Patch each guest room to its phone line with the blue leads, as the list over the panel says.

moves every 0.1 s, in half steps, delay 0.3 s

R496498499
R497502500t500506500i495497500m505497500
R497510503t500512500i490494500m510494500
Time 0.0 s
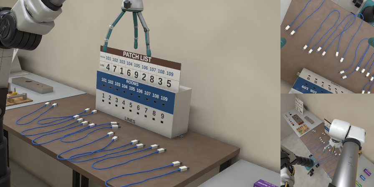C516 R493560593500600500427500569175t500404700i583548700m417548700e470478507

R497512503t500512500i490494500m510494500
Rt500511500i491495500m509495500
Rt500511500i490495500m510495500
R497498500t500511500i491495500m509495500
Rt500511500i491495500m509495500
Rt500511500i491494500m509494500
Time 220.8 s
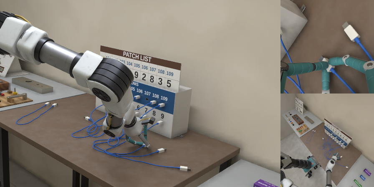C516 R515662607536571561464571439005t500496695i511503698m489503698e481564486

R497432500501504498500
R496408502501506498500
R495384503501506498500
R487372516501508498500t500511496i468489485m532489485
R478372534503508497500
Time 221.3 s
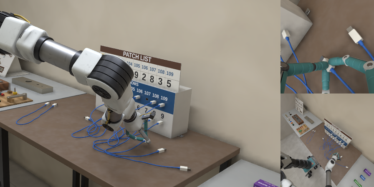C516 R515655607537571561464571440005t500496695i511503698m489503698e480561485

R462390559503508497500
R450414583503508497500
R440438603501508498500e539508588
R432456615503508497500t500510497i467489485m533489485e541518611
R428464620503508497500e540516625
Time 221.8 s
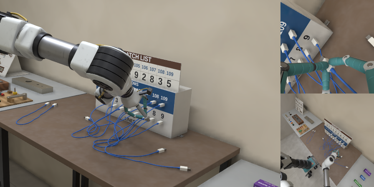C516 R512632613541569560462572443005t500496695i511503698m489503698e480555482

R428470620503510497500
R429470620503510497500t500509497i466489484m534489484
R429472620504510498500
R433476621504508498500
R442486623504508498500
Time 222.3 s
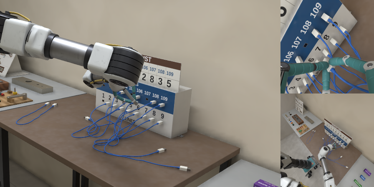C516 R499623636545568558459574446005t500497695i511504698m489504698e488558505

R458504612503508497500t500508497i465490484m534490484
R479522596
R496532569501506498500
R507532542m535490483
R508522522503504500500i465490483
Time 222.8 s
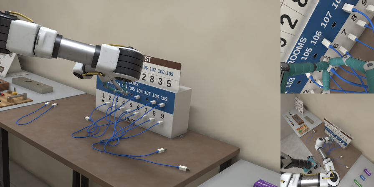C516 R488621660550566557457575450005t500497695i511504698m489504698e490562535

Rt500507498
Ri465491484m534490484
hold
Rt500506498
hold
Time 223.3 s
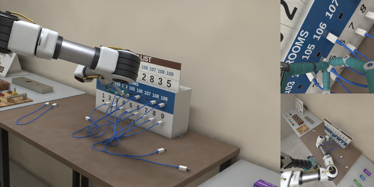C516 R490626668551565556456576452005t500497695i511504698m489504698e488567545

R497498500m535491483
R499498504501498496500
R502498507502498494500
R505498509502498494500i465492484m534491484
R507498511502500494500t500505499
R510496513
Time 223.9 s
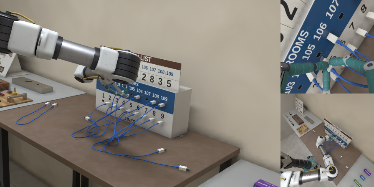C516 R490626668552564556457577452005t500497695i511504698m489504698e488567545

R511496514
R513496516m535491483
R511496514t500504498
R515494517
R518494519501500498500t500503499
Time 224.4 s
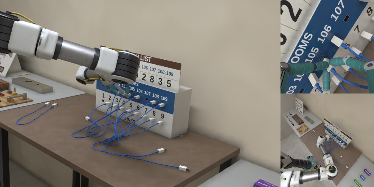C516 R492626671553562557459578453005t500497696i511504698m489504698e487567546

R518494519
R517494517t500502500m535490483
Rt500501500
R513498513t500510495i471482486m529482486
R499500502
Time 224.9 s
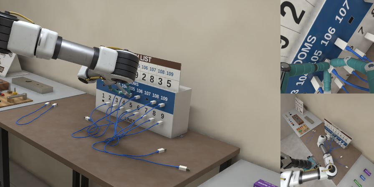C516 R494626673553562557459578453005t500499695i511507698m489507698e487567548

R491500492500500500500t500509496e502496494
R488500493t500508496m530484486
Ri471486486m530487486
Rt500512495i471488487m529489487
R493496497i471489487
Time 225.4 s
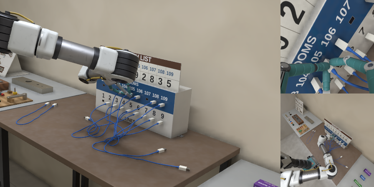C516 R494626673553562557459578453004t500499694i511504698m489504698e487567548

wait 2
R485486490t500506497i485494494m515495494
R471474484t500499500i500500501m501500500
R447460486i501501500m499501500
R421452493500498500500t500496501i500502499
R399464516499494502500t500495501i502502499m497502500
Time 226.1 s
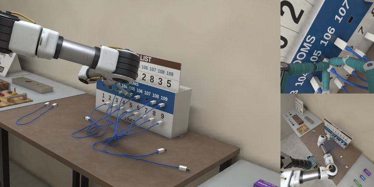C516 R494626673553562557459578453004t500498694i511504698m489503698e487566547

R386478539496488502500t500487503i506505501m493505501
R379492554496486502500t500486504i506505501m494506501
R377498562496484502500t500489503i504504501
R377504565496486502500t500494502i502502501
R379510564497484503500m499501501e459510585
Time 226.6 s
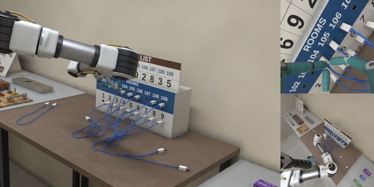C516 R479620673551563559460578451014t500491696i514506698m486506698e486565552

R380522562497484503500t500498501e456512583
R384536560497484503500i500501500
R387548560499484502500
R390556560497484500500
R389558557497484500500
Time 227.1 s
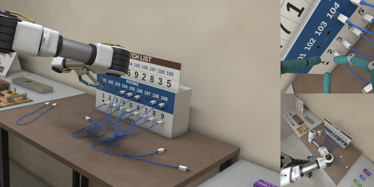C516 R454621686544565562464576445030t500479699i519510700m481510700e478567570

R391556558497484503500
R389558557497484503500
R391558558497484503500
R391558558497484503500
R390558560497484503500
